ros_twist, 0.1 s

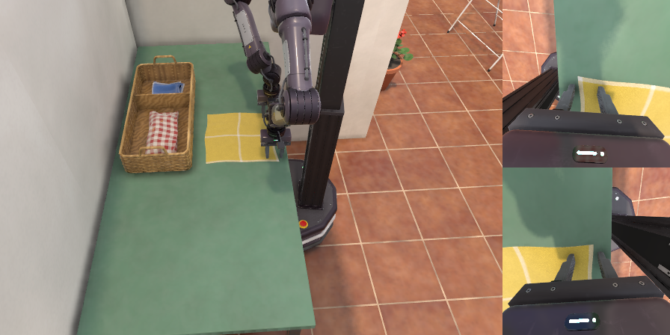R 122 3 13, 1 0 -100, -99 -15 -1, 44. L 90 230 13, 1 0 -100, 99 15 0, 43. Base. Camera 79 1256 1149, 6 -64 -76, -100 -10 0

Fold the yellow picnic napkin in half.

right_twist: {linear: {x: 0.000, y: 0.000, z: 0.000}, angular: {x: 0.00, y: 0.00, z: 0.00}}
right_gripper: {position: 0.004}
left_twist: {linear: {x: 0.004, y: 0.002, z: -0.003}, angular: {x: 0.00, y: 0.05, z: -0.02}}
left_gripper: {position: 0.003}
cmd_vel: {linear: {x: 0.000, y: 0.000}, angular: {z: 0.00}}
